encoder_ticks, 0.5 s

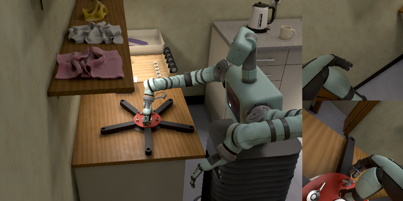R joints 35 52 -21 103 102 -85 -7, 489 -218 64, 0 0 -100, 41 91 0, 37, tips 13 15 105, 20 64 106, 5 64 105. L joints 63 142 -57 125 -82 51 -172, 360 469 311, 0 0 -100, -98 -18 0, 81, tips 13 10 103, 18 -89 104, 3 -90 105. Torso joints 213. Base. Camera 630 1224 1123, -9 -84 -54, -99 11 0
2448,2639,1805,3225,3212,1076,1971,37,13,15,105,20,64,106,5,64,105,2770,3660,1397,3472,1113,2630,90,81,13,10,103,18,-89,104,3,-90,105,213,0,0,2048

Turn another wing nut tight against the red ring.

2469,2689,1820,3234,3316,1031,1938,24,13,21,105,20,56,106,5,58,105,2770,3661,1397,3472,1113,2631,90,81,13,10,103,18,-89,104,3,-89,105,213,0,0,2048
